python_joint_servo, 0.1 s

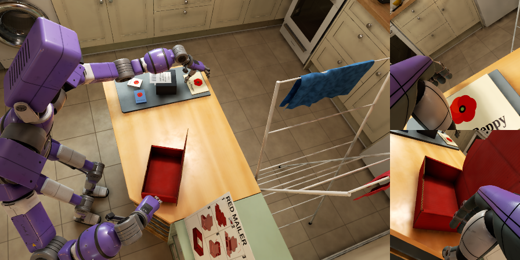R joints 56 41 -15 106 78 -88 -32, 477 -182 920, -3 8 -100, 42 91 6, 31, tips 15 24 124, 21 70 125, 4 70 125, -12 71 122. L joints 67 42 3 51 30 -61 1, 592 583 855, 4 -2 -100, -88 -47 -2, 96, tips 15 20 118, 21 -113 119, 4 -115 121, -13 -115 117. Torso joints 417. Base. Camera 580 -431 1986, 3 51 -86, 99 12 11
right.servo_j([0.978, 0.714, -0.267, 1.858, 1.365, -1.531, -0.558])
right.gripper.move(0.031)
right.move_thumb(0.015, 0.024, 0.124)
right.move_index(0.021, 0.070, 0.125)
right.move_middle(0.004, 0.070, 0.125)
right.move_ring(-0.012, 0.071, 0.122)
left.servo_j([1.174, 0.741, 0.060, 0.892, 0.532, -1.073, 0.017])
left.gripper.move(0.096)
left.move_thumb(0.015, 0.020, 0.118)
left.move_index(0.021, -0.113, 0.119)
left.move_middle(0.004, -0.115, 0.121)
left.move_ring(-0.013, -0.115, 0.117)
torso.move(0.417)
base.move(0.000, 0.000, 0.000)

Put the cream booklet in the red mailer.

right.move_ring(-0.012, 0.072, 0.122)
left.servo_j([1.159, 0.731, 0.060, 0.883, 0.528, -1.049, 0.019])
left.move_index(0.021, -0.114, 0.119)
